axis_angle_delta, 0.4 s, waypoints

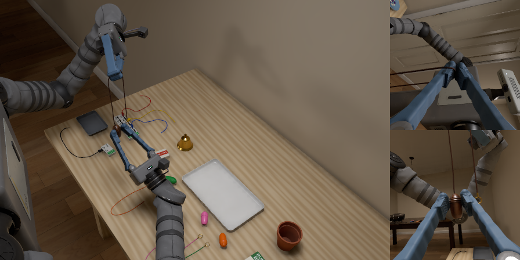R 366 169 1046, -35 78 52, 92 38 5, 21. L 378 189 1239, -21 -97 -9, -35 0 94, 0. Camera 231 -620 1830, 31 64 -70, 92 -39 5

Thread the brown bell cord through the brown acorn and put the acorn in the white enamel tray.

right position: -0.1 0.1 0.0; gripper: 0.1
left position: 0.0 0.0 -0.5; rotation: 0.95 0.28 -0.17 0.1
